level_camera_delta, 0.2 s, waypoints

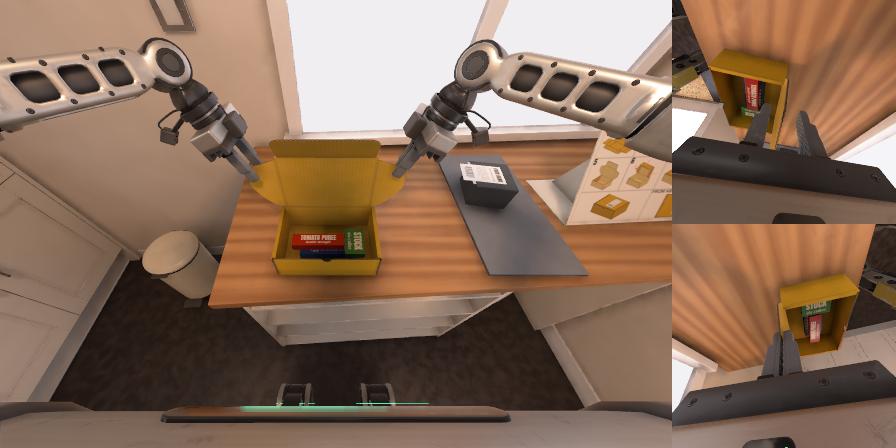R 136 313 394, -41 91 -2, 2 -1 -100, 2. L -177 312 395, 41 91 -1, 2 0 100, 35. Base. Head 0 52. Camera 1308, 0 79 62, 100 0 0

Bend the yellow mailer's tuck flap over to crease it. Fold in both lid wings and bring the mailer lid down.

R500500500500500500498 L500500500500500500495 B500500500
